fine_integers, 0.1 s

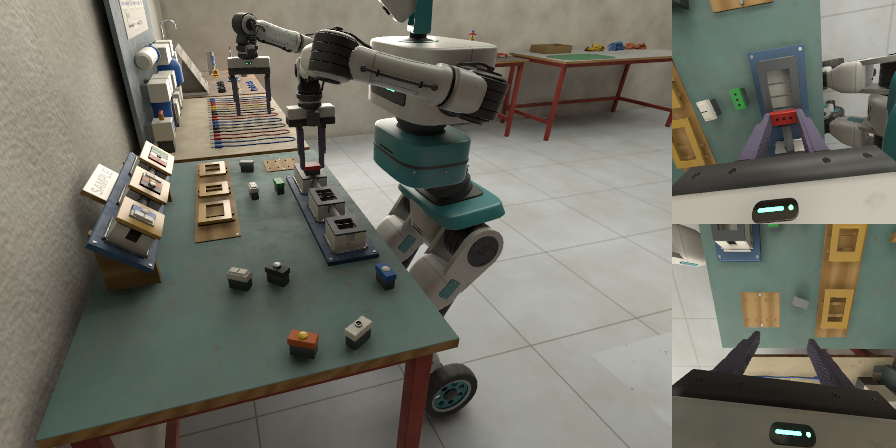R 428 -421 188, 0 0 -100, 98 -18 0, 88. L 314 -120 93, 0 0 -100, -100 3 0, 45. Base. Camera 595 950 508, -27 -83 -49, -95 32 -1
42766,-42114,18804,24074,20163,-50,8773,31400,-11975,9281,21827,-22573,9,4471,0,0,0

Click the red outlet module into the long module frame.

42772,-42121,18786,24076,20164,-51,8773,31400,-11975,7781,21819,-22583,15,3479,1,5,-4
